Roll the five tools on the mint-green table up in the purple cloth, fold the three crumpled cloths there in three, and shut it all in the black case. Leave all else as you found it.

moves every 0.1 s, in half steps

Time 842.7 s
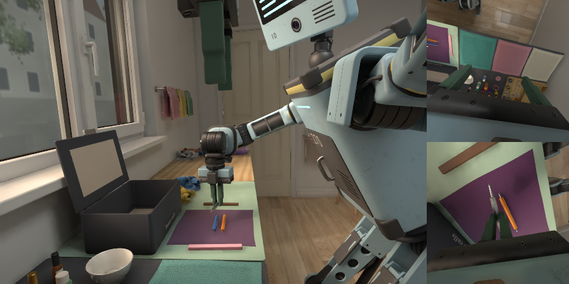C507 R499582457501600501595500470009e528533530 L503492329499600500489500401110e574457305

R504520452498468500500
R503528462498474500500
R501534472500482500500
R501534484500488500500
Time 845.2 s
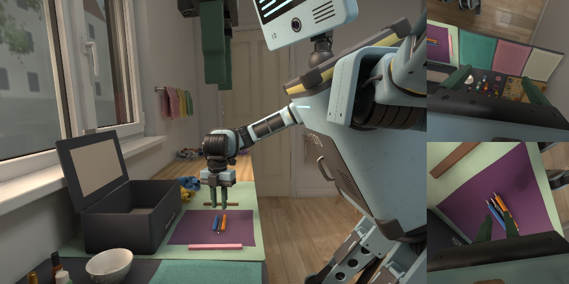C507 R501583458499600500589501454025e529536528 L503492329499600500489500401110e574457305

R501492534500532500500
R499494536500532500503e513496532
R501496536500532500500
R501496536500532500500
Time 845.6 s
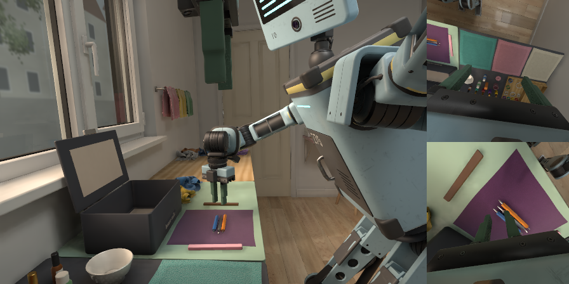C507 R501582465500600500575501434028e532536534 L503492329499600500489500401110e574457305

R501498536500532498500
R499498534500532500504
R499498534500532500500
R499498534500532500500
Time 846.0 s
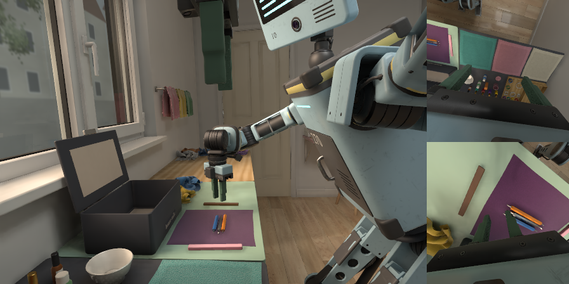C507 R501581473500600500557500418032e535536540 L503492329499600500489500401110e574457305

R501502532500532500500
R501504534500534500500
R501504534500534500500
R499504534500532500500
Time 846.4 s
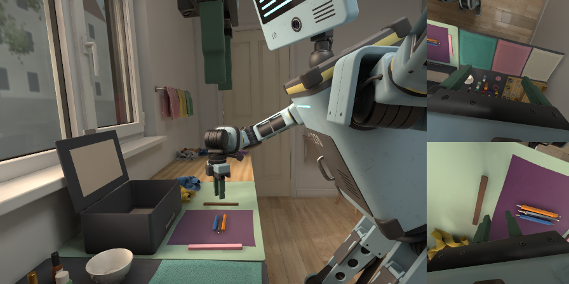C507 R501582480500600500535500406032e539538545 L503492329499600500489500401110e574457305

R499506534500532500500
R499510534500532500500
R499512532500532500500e517498521
R501512528500532500500
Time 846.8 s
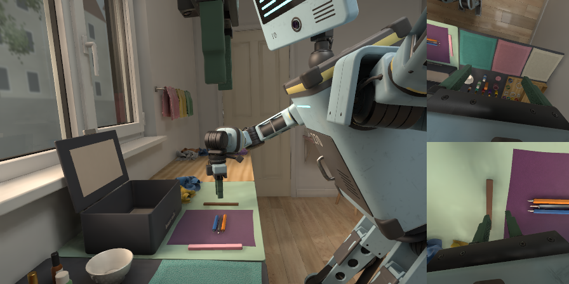C507 R501584486500600500515500401032e544538550 L503492329499600500489500401110e574457305

R501514524502532500500
R503518522500532500500
R501528518500526500500
R500538512500520500500
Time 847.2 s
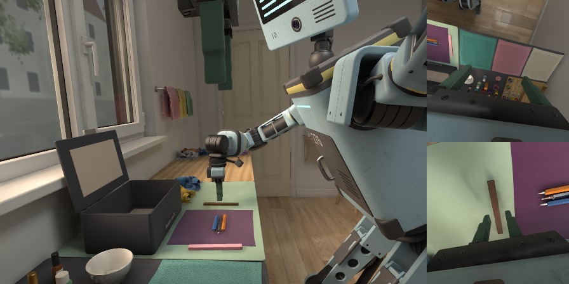C507 R501589491500600500490500400032e547540553 L504492329499600500489500401110e574457305

R500538506500514500500
R502532504500510500500
R500518502
R500508500
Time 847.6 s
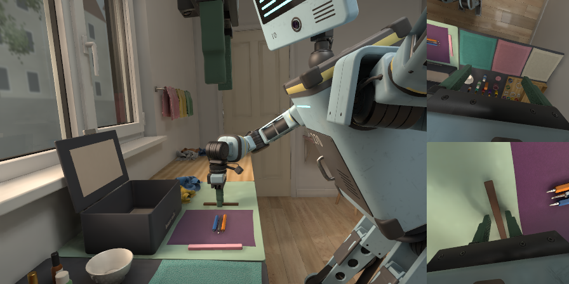C507 R501594492500600500484500401032e549543552 L503492329499600500489500401110e574457305

hold
hold
R500498500500500500468
hold
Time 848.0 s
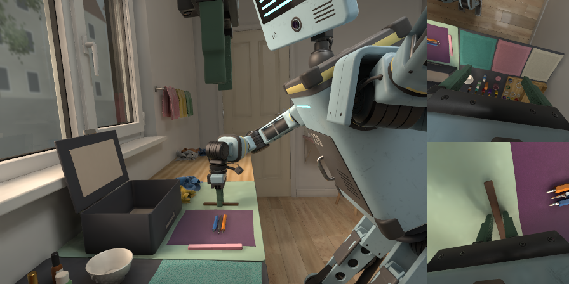C507 R501594492500600500484500401016e549543552 L503492329499600500489500401110e574457305

hold
hold
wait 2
R500480498500494500500
R502462494500488500500
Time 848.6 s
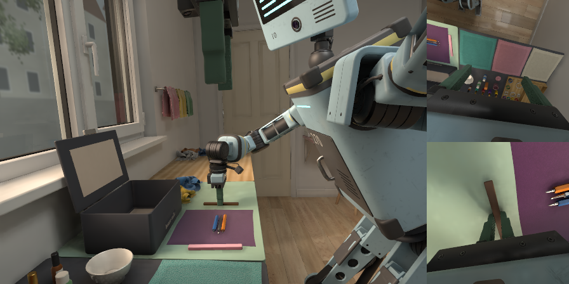C507 R501594492500600500485500401014e549542553 L503492329499600500489500401110e574457305

R502454488500482500500
R501458484500476500500
R499470480500472500500
R501482478500470500500
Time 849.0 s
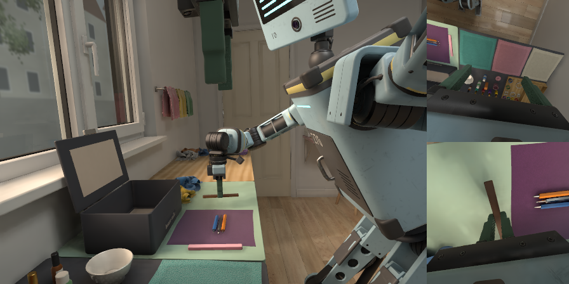C507 R502584489500600500503500400014e546539551 L503492329499600500489500401110e574457305

R501488474500468500500
R501488472500466500500
R503490470500466500500
R503494470500468500500e479490483
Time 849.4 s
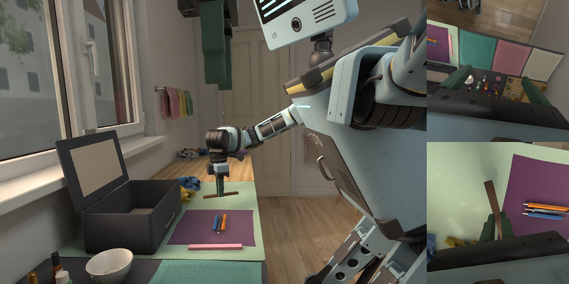C507 R502582483500600500527500404014e542538548 L503492329499600500489500401110e574457305

R501494468500468500500
R501494468500466500500
R501496466500466500500
R501498466500468500500
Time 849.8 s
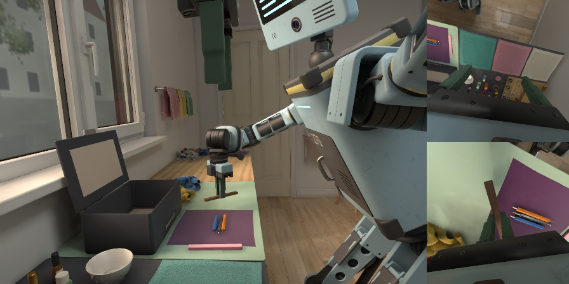C507 R502581476500600500550500413014e537536544 L503492329499600500489500401110e574457305

R501500466500468500500
R501500468500466500500
R501500468500466500500
R499500466500468500500
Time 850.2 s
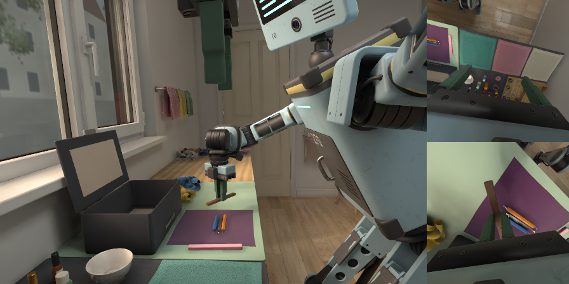C507 R502581469500600500568501426014e534536538 L503492329499600500489500401110e574457305

R499502464500468500500
R499504464500466500500
R499504464500466500500
R499504464500468500500
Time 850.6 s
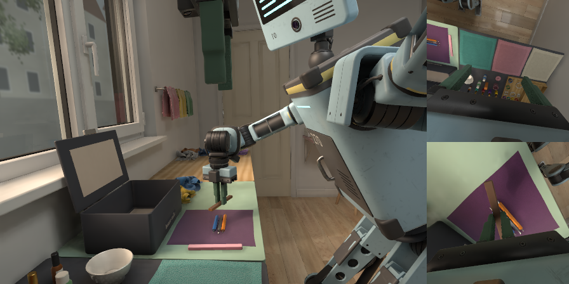C507 R502582461500600501585501448014e530536532 L503492329499600500489500401110e574457305

R501508464500468500500
R501510466500468500500
R501510468500466500500
R499512470500468500500
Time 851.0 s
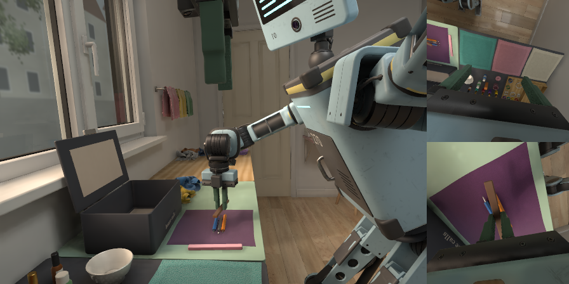C507 R502583453500600501596501470014e528535526 L503492329499600500489500401110e574457305

R499520474498472500500
R499528480500478500500
R502532488500486500500
R502528492500492500500
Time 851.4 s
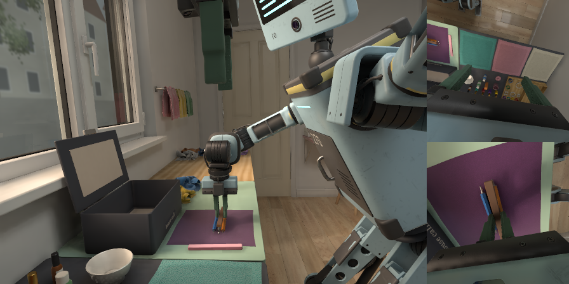C507 R502588449500600501599500486014e527537522 L503492329499600500489500401110e574457305

R502518498500496500500
hold
hold
hold
R500500500500500500510
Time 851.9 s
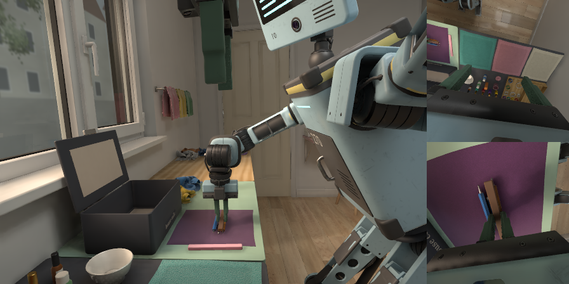C507 R502591449500600500599500489014e527538521 L503492329499600500489500401110e574457305

R500500500500500500507
hold
hold
hold
hold
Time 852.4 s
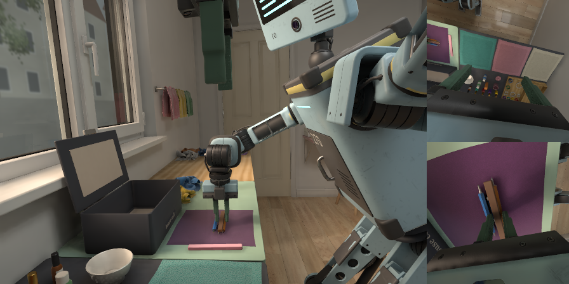C507 R502591449500600500599500489021e527538521 L503492329499600500489500401110e574457305

R500484500e494486502
R500466504500500500504
R502458510
R511458518498500498503
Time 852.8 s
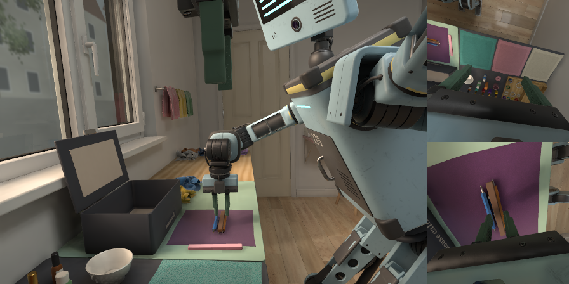C507 R502585450500600500599501489025e526534523 L503492329499600500489500401110e574457305

R529464531
R548472542500502500503
R562480550
R570484551
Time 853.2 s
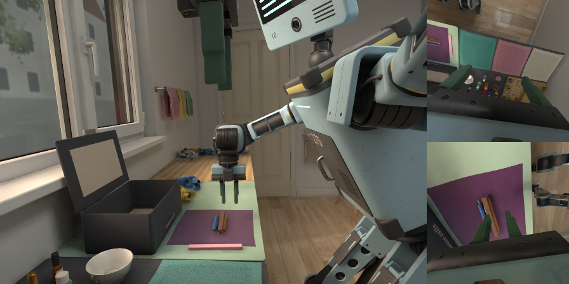C507 R511579458499600500599501488031e529533533 L503492329499600500489500401110e574457305

R566490544
R555496532
R539500521
R526500511
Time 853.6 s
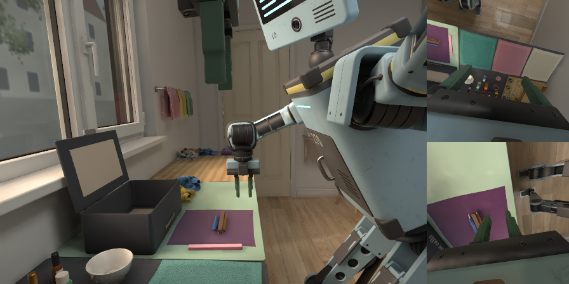C507 R523577465499600500599501488031e534534541 L504492329499600500489500401110e574457305

R512500506
hold
R500500500
hold
hold
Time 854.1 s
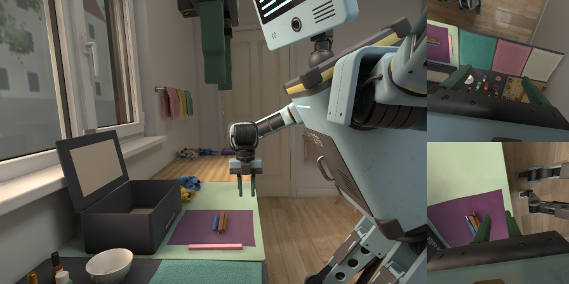C507 R525577466500600500599500488031e535534542 L503492329499600500489500401110e574457305

L500502498
L500508496502498500500
L500516494504498500500
L502524490506496500500
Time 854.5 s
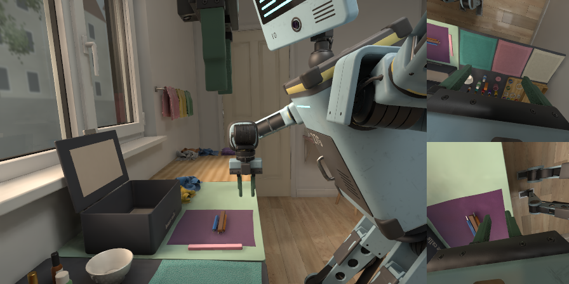C507 R525577466500600500599500488031e535534542 L503494328499600501490501401110e575459304

L502532488506494500500
L500540488508494502500
L498550490510494500500
L498560490512492500500
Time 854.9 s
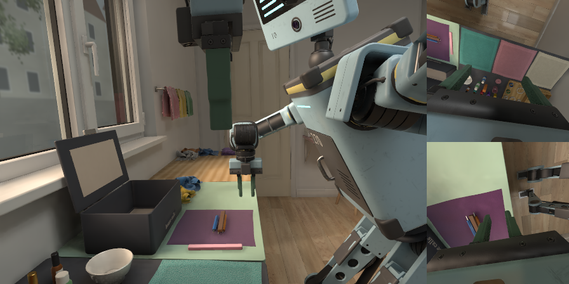C507 R525577466500600500599500488031e535534542 L503504325499600508495508400110e575467299

L496568494512490498500e493572474
L494576502512490496500e487580476
L492586510512490494500e483584481
L489592518512488492500e476584487
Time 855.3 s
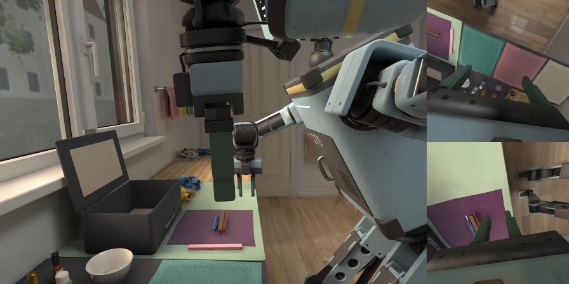C507 R525577466500600500599500488031e535534542 L502522326502598518503518402110e573484294

L487596530510488490500e468586493
L486600543508490488500e462594497
L484600559506492488500e452592508
L481594573504494488500e449588516
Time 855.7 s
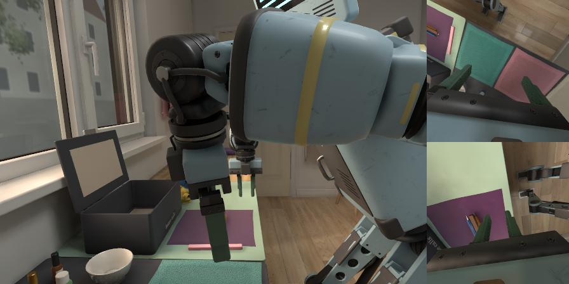C507 R525577466500600500599500488031e535534541 L499540335508597523512522403110e565503294

L481588587502496490500e439584526
L482578597500498490500e433576534
L484572607498502492500e428568543
L484560611494506496500e426558551
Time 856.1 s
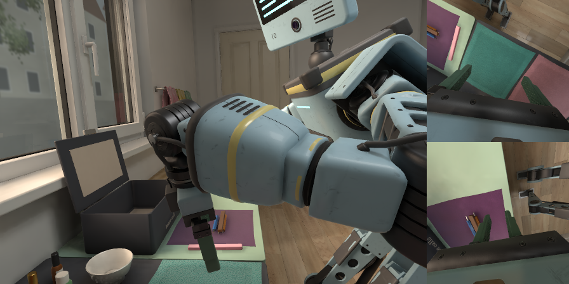C507 R525577466500600500599500488031e535535541 L495560358516596522514520403110e550520302

L488548615492508500500e426548557
L492538616492508502500e426538561
L496532610490510504500e428530565
L498522604490510506500e432520565
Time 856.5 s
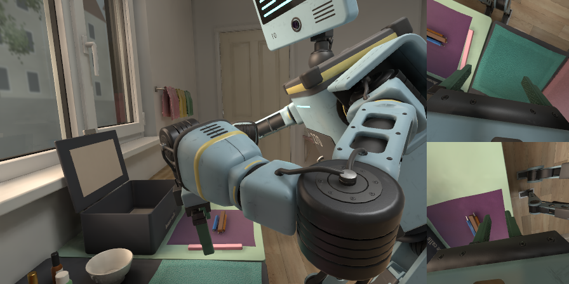C507 R525578466500600500599500488031e535534541 L493567380516598515508514401110e535529315

L502516598490510508500e438512564
L503512590490510510500e444506562
L505506580490510512500e452500558
L507504570490508512500e458496552
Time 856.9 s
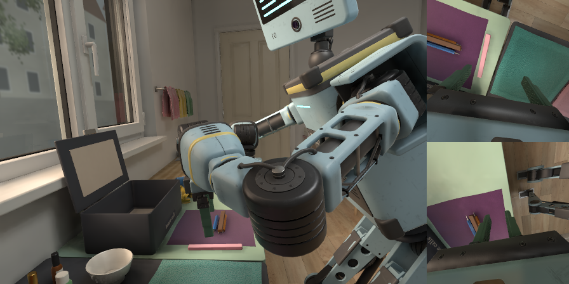C507 R525577466500600500599500488031e535534541 L494570402508600505499505400110e522531328

L508502560492508510500e464494547
L508502548494508510500e471494541
L505500538496506508500e479494531
L505500528496504506500e485496525
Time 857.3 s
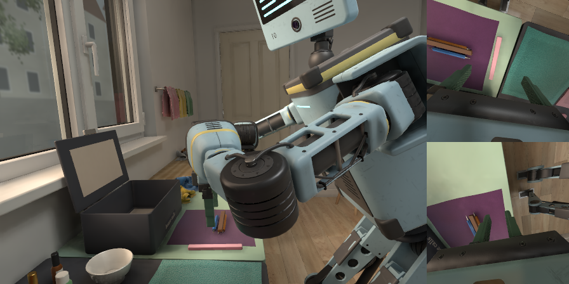C507 R525577466500600500599500488031e535534541 L496570412502600501494501400110e516530337

L501500518498502504500e491498516
Le496498506
hold
hold
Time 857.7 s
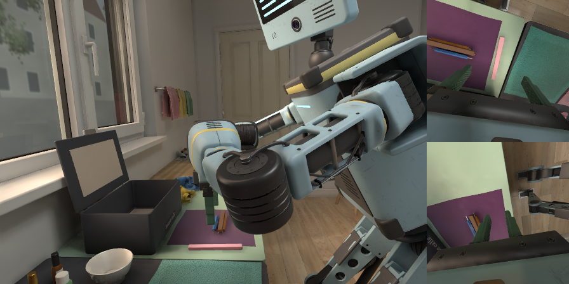C507 R525577466500600500599500488031e535534541 L496570413500600500493500400110e515529339

R500506502 L502512500500500500489
R500514506500498500503 L502526500500500500468
R500524510 L500544500
R501528514500500500504 L500554500500500500460
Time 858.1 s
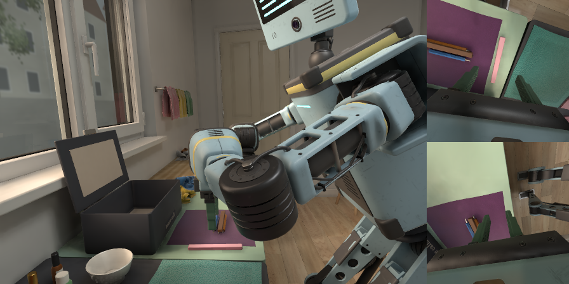C507 R525581467500600500599500489035e536535543 L496577413500600500493500400075e516531339

R503532516 L500560502500500502472
R503532516 L500562502500500502469
R503530514 L500558500
R502526512 L500550500500500500489
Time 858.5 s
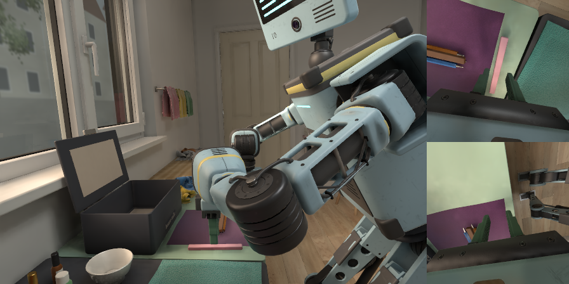C507 R526587470500600500599500488035e540538546 L496588413500600500493500400036e519537339

R500520508 L500536500
R500512504 L502524500
R500506502 L500512500
hold
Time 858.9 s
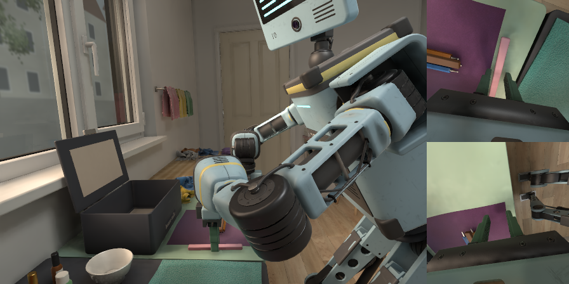C507 R526590471500600500599500488035e541539547 L496594413500600500493500400029e520540340

hold
hold
L500500500500500500471
hold
hold
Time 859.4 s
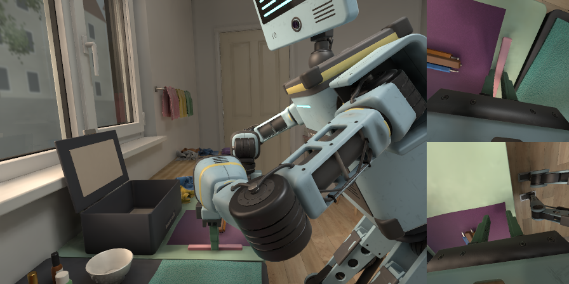C507 R526590471500600500599500488035e541539547 L496594413500600500493500400015e520540340

hold
hold
hold
L500480502500504500500
L500460504502510500500
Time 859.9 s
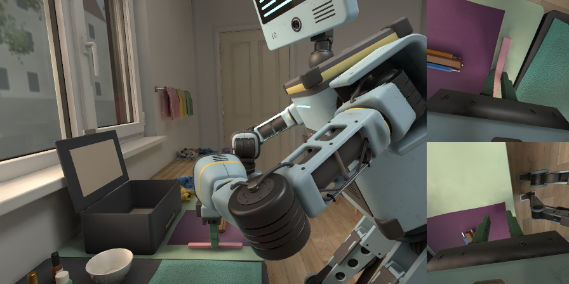C507 R526590471500600500599500488035e541539547 L496591414500600500491500400015e519539340

L498452508502516500500e484472503
L500458510500522498500
L499468514500528500500
L499480518500532500500
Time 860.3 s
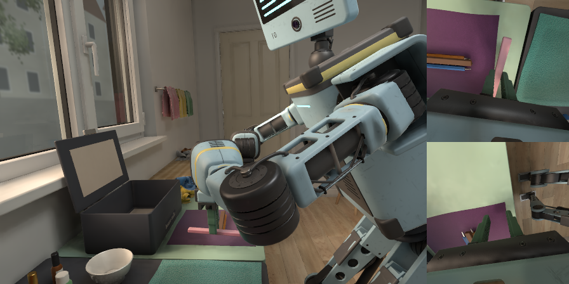C507 R526590471500600500599500488035e541539547 L496584416500600501476501403015e516534341

L501486520500534500500
L501488522500534500500
L501490524500534500500
L501492524500532500500
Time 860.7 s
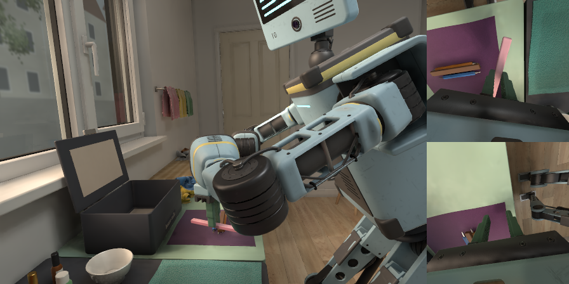C507 R526590471500600500599500488035e541539547 L496581421500600500450500413015e514533345

L499492526500532500500
L499494526500534500500
L501496528500534500500
L501496528500532500500
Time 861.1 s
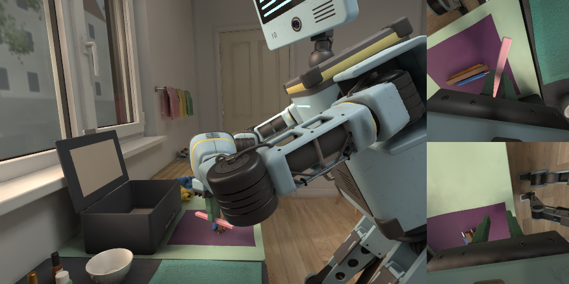C507 R526590471500600500599500488035e541539547 L496580427500600500430500428015e511532350

L501498526500532500500
L501500526500534500500
L503500526502534500500e489490520
Re496494502 L501500526502532500500
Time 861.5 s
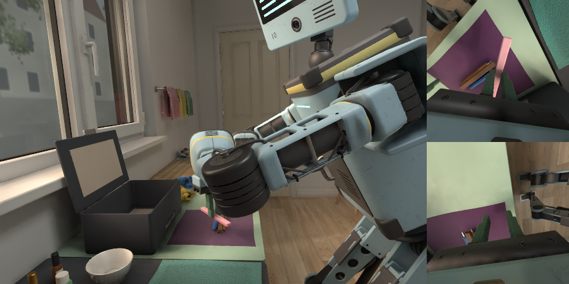C507 R526590471500600500599500488035e541539547 L497580432500600500415500448015e509530355

L501502526500532500500
L501504528500534502500
L503506528500534502500
L501504528500532500500
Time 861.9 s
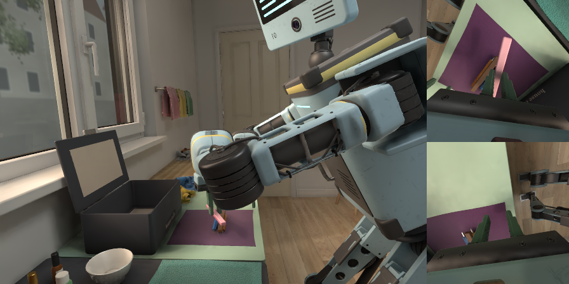C507 R526590471500600500599500488035e541538547 L497580438500600500404500471015e507529361

L501506528500532500500
L501508528500532500500
L503512528502534500500
L503514526502532500500
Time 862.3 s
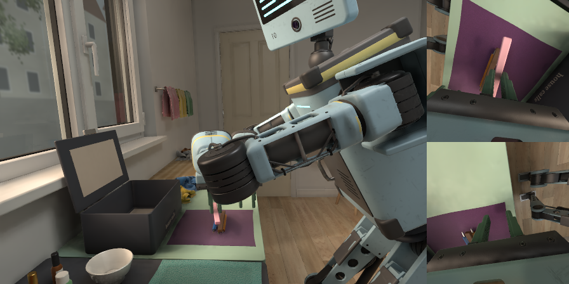C507 R526590471500600500599500488035e541538547 L497582444500600501400500495015e506529367

L503518522500528500500
L503524518500524500500
L503528514500516500500
L500528508500508500500
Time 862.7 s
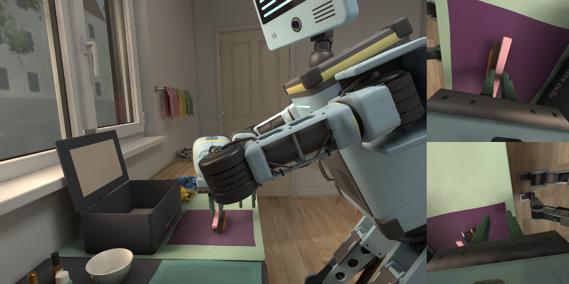C507 R526590471500600500599500488035e541538547 L498588448500600500401500510015e507531371

L500518504500504500500
hold
hold
hold
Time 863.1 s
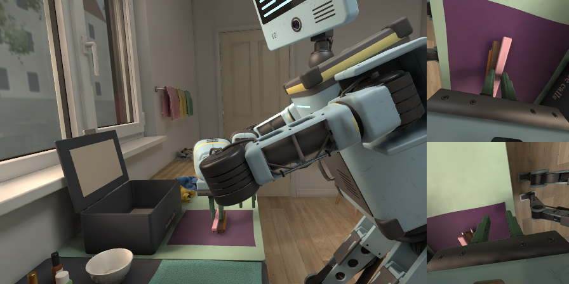C507 R526590471500600500599500488035e541538547 L498589448500600500401500512015e507532371

L500500500500500500510
L500500500500500500506
hold
hold
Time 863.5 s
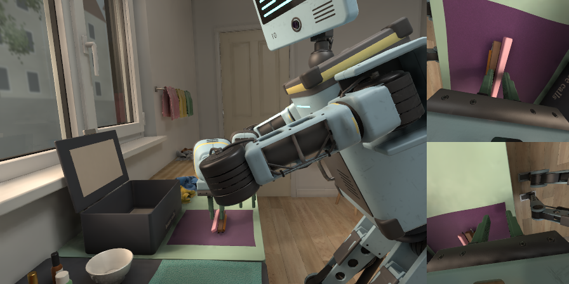C507 R526590471500600500599500488035e541538547 L498589448500600500401500512021e507532371

hold
hold
hold
hold
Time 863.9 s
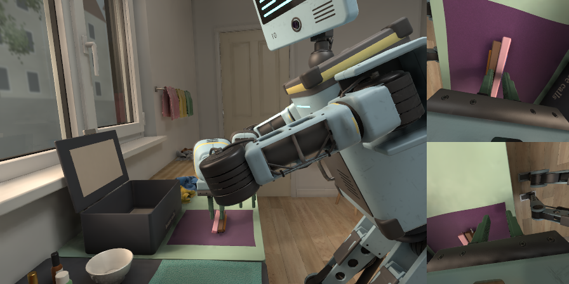C507 R526590471500600500599500488035e541538547 L498589448500600500401500511021e507532371

hold
L500484498
L502470496500500500504
L506468492
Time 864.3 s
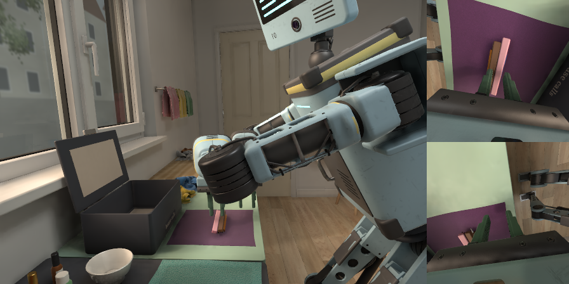C507 R526590471500600500599500488035e541538547 L498585448500600500401500512025e507530371

L509476484e495484484
L521488469
R498500500500500500497 L532498455500500500503
L542504442
